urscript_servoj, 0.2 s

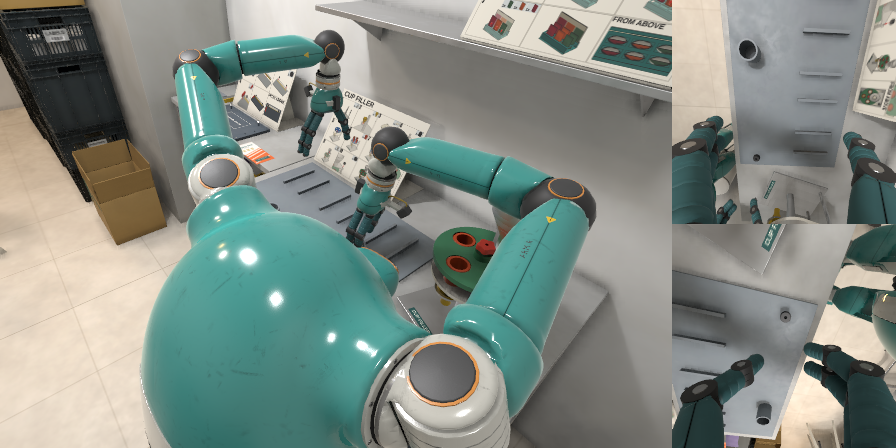R joints 109 17 -75 96 -78 78 85, 300 155 202, -4 14 -99, -96 -28 0, 43, tips 0 -31 145, 12 29 146, -12 29 146. L joints 110 97 -89 101 -69 96 27, 396 415 302, 0 0 -100, 100 0 0, 126, tips 0 75 145, 12 -74 147, -12 -74 147. Torso joints 486. Base. Camera -192 -291 748, 53 58 -62, 76 -65 4
servoj([1.9027, 0.3033, -1.3079, 1.6725, -1.3656, 1.3653, 1.4767]) # right
rq_move(168) # right
set_thumb([0.000, -0.031, 0.145]) # right
set_index([0.012, 0.029, 0.146]) # right
set_middle([-0.012, 0.029, 0.146]) # right
servoj([1.9143, 1.6848, -1.5470, 1.7606, -1.2089, 1.6806, 0.4664]) # left
rq_move(0) # left
set_thumb([0.000, 0.075, 0.145]) # left
set_index([0.012, -0.074, 0.147]) # left
set_middle([-0.012, -0.074, 0.147]) # left
set_torso([0.486])
set_base([0.000, 0.000, 0.0000])

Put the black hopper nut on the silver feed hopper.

servoj([1.8678, 0.2928, -1.3448, 1.6883, -1.4084, 1.3301, 1.4884]) # right
rq_move(167) # right
set_index([0.012, 0.030, 0.146]) # right
set_middle([-0.012, 0.030, 0.146]) # right
set_thumb([0.000, 0.075, 0.146]) # left
